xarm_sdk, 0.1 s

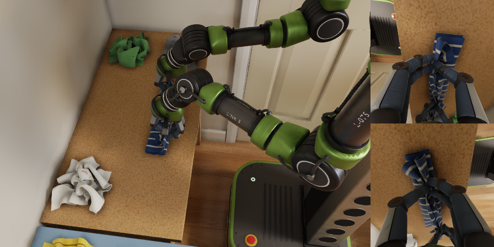R 478 -137 809, 3 0 -100, -100 3 -3, 0, tips 0 -14 143, 12 0 145, -12 0 145. L 464 19 811, 3 1 -100, 100 0 3, 0, tips 0 7 142, 12 -6 144, -12 -6 144. Base. Camera 310 586 1697, 10 -56 -82, -99 -14 -3
right.set_servo_cartesian([477.8, -136.9, 809.0, -178.2, 0.0, -91.9])
right.set_gripper_position(0)
right.move_thumb(0.0, -13.7, 143.5)
right.move_index(11.5, -0.4, 145.5)
right.move_middle(-11.5, -0.2, 144.7)
left.set_servo_cartesian([464.4, 18.6, 811.4, 178.2, -0.3, 89.8])
left.set_gripper_position(0)
left.move_thumb(0.0, 6.7, 141.8)
left.move_index(11.5, -6.2, 144.1)
left.move_middle(-11.5, -6.2, 144.4)
base.move(0.0, 0.0, 0.0)

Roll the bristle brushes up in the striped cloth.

right.set_servo_cartesian([476.0, -137.1, 807.4, -178.2, 0.0, -91.9])
right.move_thumb(0.0, 7.7, 132.1)
right.move_index(11.5, -18.2, 134.8)
right.move_middle(-11.5, -16.0, 135.5)
left.set_servo_cartesian([462.4, 18.7, 808.8, 178.2, -0.3, 89.8])
left.move_thumb(0.0, -10.2, 132.2)
left.move_index(11.5, 7.4, 137.4)
left.move_middle(-11.5, 7.4, 137.7)
base.move(-0.1, 0.0, 0.0)
